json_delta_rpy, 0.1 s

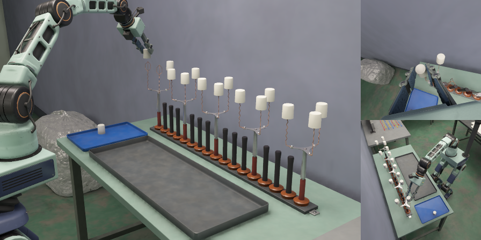R 815 268 382, 68 18 -72, 26 -97 0, 32. Base. Camera -505 -1156 696, 70 64 -32, 67 -74 -2

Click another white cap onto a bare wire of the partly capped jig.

{"arm": {"position": {"x": -0.7, "y": -0.1, "z": -6.5}, "rotation": {"roll": 0.4, "pitch": -0.3, "yaw": -0.3}, "grip": 0.00}}
